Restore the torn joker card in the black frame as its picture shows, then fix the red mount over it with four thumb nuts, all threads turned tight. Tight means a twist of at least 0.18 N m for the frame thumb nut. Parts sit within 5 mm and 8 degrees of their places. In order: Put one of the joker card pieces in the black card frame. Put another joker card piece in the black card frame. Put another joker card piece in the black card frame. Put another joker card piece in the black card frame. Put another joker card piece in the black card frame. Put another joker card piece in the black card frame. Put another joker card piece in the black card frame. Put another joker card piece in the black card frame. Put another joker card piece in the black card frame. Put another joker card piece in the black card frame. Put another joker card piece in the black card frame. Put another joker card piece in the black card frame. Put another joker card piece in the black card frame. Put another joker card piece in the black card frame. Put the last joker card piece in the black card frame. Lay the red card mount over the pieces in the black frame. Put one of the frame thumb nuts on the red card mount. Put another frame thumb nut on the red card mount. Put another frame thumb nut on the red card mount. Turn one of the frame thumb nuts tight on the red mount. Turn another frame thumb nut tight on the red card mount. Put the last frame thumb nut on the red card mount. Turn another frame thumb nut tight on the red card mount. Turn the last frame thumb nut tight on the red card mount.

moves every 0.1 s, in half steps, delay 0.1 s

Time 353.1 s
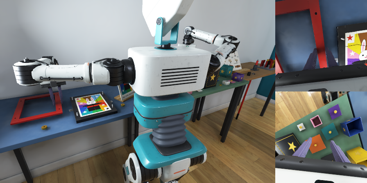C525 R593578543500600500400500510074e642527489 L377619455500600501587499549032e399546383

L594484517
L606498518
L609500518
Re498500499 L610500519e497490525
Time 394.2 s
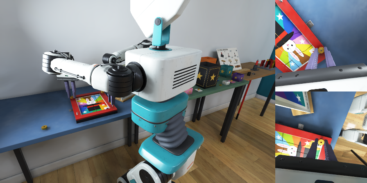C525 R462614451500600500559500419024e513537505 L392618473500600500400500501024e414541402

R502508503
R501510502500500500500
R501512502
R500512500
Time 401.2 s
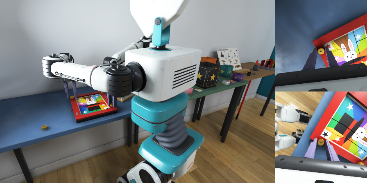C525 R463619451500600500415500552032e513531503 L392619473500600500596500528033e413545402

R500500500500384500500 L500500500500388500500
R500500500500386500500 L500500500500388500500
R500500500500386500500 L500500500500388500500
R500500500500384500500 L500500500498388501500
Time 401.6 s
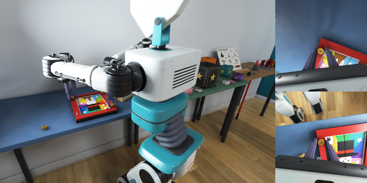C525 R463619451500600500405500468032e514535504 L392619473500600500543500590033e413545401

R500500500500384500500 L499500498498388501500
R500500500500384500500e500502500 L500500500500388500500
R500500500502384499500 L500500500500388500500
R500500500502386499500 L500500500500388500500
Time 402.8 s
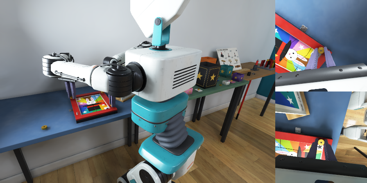C525 R463619451500600500549500413023e514539505 L392619473500600500405500530024e413544402

R500500500500562500500 L498500501500562500500
R500500500500600500500 L498500501500598500500e502494499
R500502500500614500500 L498500501500612500500
R500502500500616500500 L498500501501614502500
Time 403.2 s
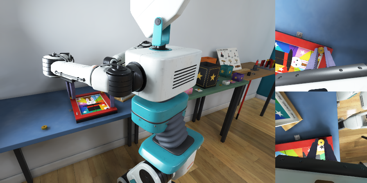C525 R463619451500600500509500400023e514539505 L392619473500600500424500565023e414544402

R500502500500616500500e501484497 L497500502500612500500
R500502500500614500500 L497500502500612500500
R500502500500614500500 L497500502503614501500
R500502500500616500500 L498500504503614501500
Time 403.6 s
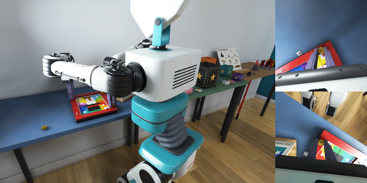C525 R463619451500600500430500429023e514536505 L392619473500600499498501600023e414544402

R500502500500616500500 L496500505503614501500
R500502500500616500500 L496500505503614501500
R500502500500616500500 L497500506502614499500
R500502500500616500500e499482494 L497500506502614499500
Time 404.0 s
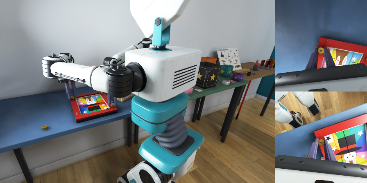C525 R463619451500600500400500508023e514534504 L392619472500600499574501568023e413545401

R500502500500616500500 L499500505503614501500
R500502500500616500500 L499500507503614501500
R500502500500614500500 L499500507502614499500
R500502500500614500500 L499500507502614499500
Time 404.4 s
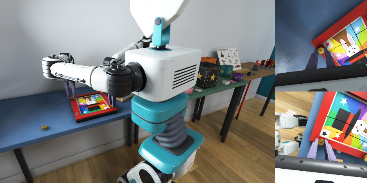C525 R463619451500600500442500582023e513530503 L392619472500600499599500490023e413546401

R500502500500616500500e499478489 L501500506502614499500
R500502500500616500500 L501500506502614499500
R500502500500616500500 L501500506501614497500
R500502500500616500500 L503500505501614497500
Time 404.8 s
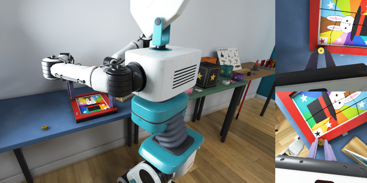C525 R463619451500600500525500597023e513526501 L391619472499600499558500419023e413546401

R500502500500616500500 L503500505502614499500
R500502500500616500500e500472484 L503500505502614499500
R500502500500616500500 L502502503502614499500
R500502500500614500500 L502502503501614497500
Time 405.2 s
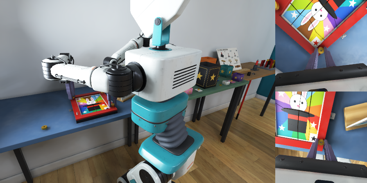C525 R463619451500600500590500543023e513521498 L391619473500600500478500402023e413547401

R500502500500614500500 L502502503499614498500
R500502500500598500500 L502502503500594500500
R500502500500554500500 L501500502500552500500
hold
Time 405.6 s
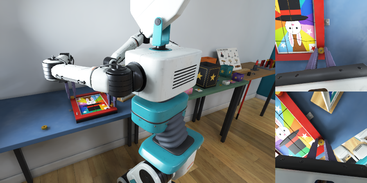C525 R463619451500600500593500463023e513516494 L391619473500600500415500448023e413548402

hold
R500502500500500500510 L501500502500500500510
hold
R500502500500498500500
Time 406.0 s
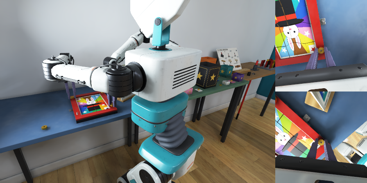C525 R463619451500600500590500456023e513515494 L391619473500600500411500454023e413548402

hold
R499498503500496500500 L500502500500496500500
R498498501500462500500 L499502498500462500500e498494497
R500500500500418500500 L499500498500418500500
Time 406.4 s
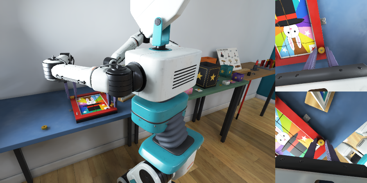C525 R463619451500600500590500457033e513516494 L392619473500600500411500453033e413548402

R500500500500394500500 L500498500500394500500
R500500500500388500500 L500500500500388500500
R498500501500388500500 L500500500500388500500
R500502500500388500500 L499500498500388500500
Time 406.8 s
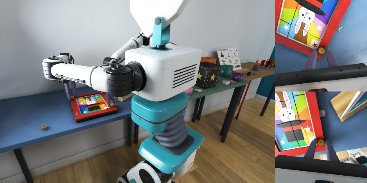C525 R463619451500600500596500527033e513520497 L392619473500600500464500407033e413547402

R500500500498388501500 L500500500500388500500
R500500500498388501500 L500502500500388500500
R500500500500388500500e502516508 L500502500500388500500e499492498
R499500498500388500500 L500500500500388500500
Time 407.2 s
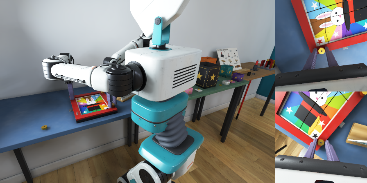C525 R463619451500600500543500590033e513526501 L392619473500600500546500411033e413547401

R500500500500388500500 L500498500500388500500
R501500502500388500500 L500500500500388500500
R500500500500388500500 L500500500500388500500
R500500500500388500500 L500500500500388500500
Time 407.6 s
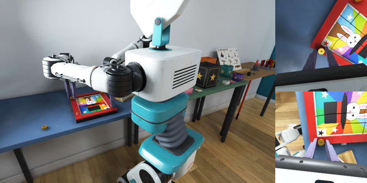C525 R463619451500600500461500592033e513530502 L392619473500600500597500475033e413546402

R500500500500390500500 L500500500501388502500
R500502500500390500500 L500500500501388502500
R500500500500388500500 L500500500500388500500
R500500500500388500500e503506505 L500500500500388500500
